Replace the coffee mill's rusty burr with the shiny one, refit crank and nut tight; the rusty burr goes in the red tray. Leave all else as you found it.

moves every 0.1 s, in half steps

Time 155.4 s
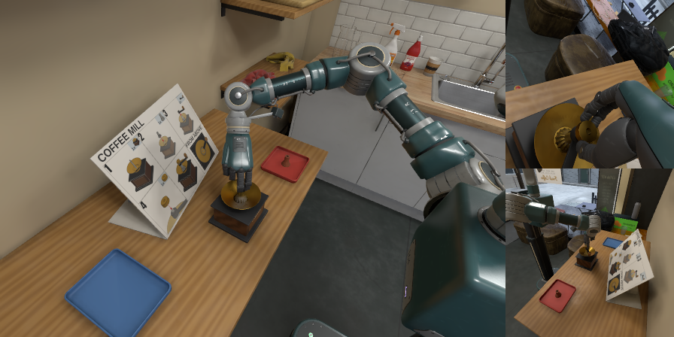C543 R506632372501600501498501400022t513528624i524565625m506565625r490543556l478542551e580561408

R501500498498622503500
R500498496500620504500
R499498495498612503500
R500498496498574503500
R499498497499534502500
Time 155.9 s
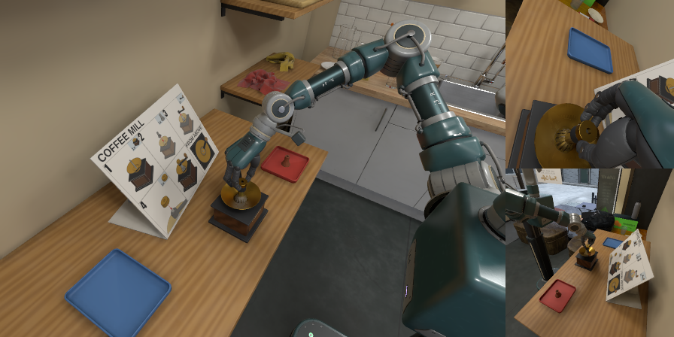C543 R506632372501600500419501441022t513529624i524566625m506566625r490543556l478542551e595547407

hold
R499498497t504513497m500493498
R499498497501500503500
hold
hold
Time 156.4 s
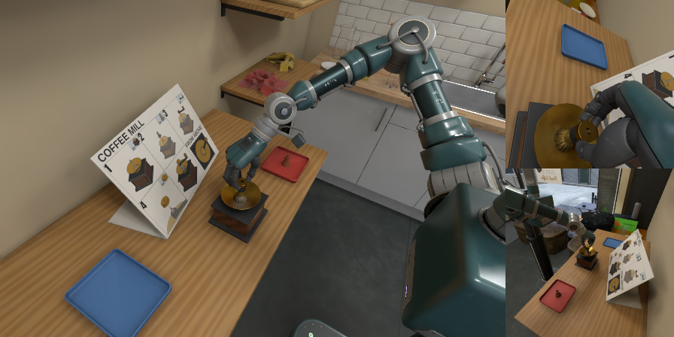C543 R506632372501600500417501444022t514528624i524566625m506565625r490543556l478542551e595545406

R500498496500498500500t501507498i499497499m500497499
R500498496500496500500t499500500i500499500m500501500
R500498496500490500500t500499500i500501500
R500498496500482500500t500499500i500502500m500502500
R501500498500460500500t500499500i500503500m500502500e499572538
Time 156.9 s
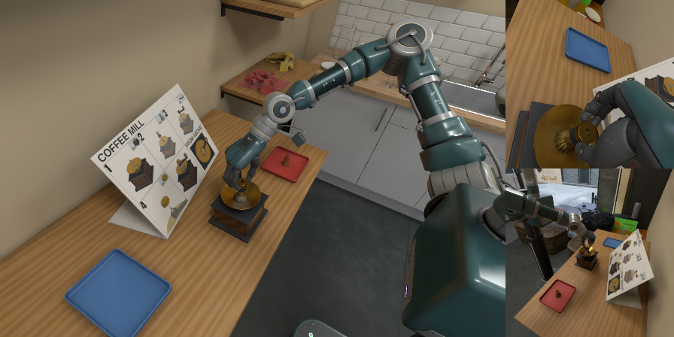C543 R506631372501600500421501438026t514525625i524566625m506567625r490543556l478542551e595548407

R501500498500436500500t500498500i500503500m500503500e487602546
R501502503500412500500i500501500
R500500500501396498500
R500500496501388498500m500501500r500498502l500499502
R501498494500386500500
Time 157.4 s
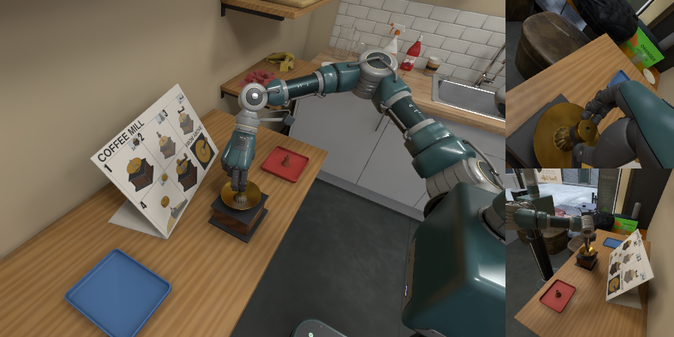C543 R506632372501600501485501401030t514524624i524569625m506570625r490543556l478541551e584567412

R503500495500386500500t501500500i500501500r500497503l500499504
R503500495501386498500r500499505l501499504e408510447
R503500495503386499500l500500503
R502498497503386499500r500500503l500500502
R502498497503386499500r500500502l500500502e435496444
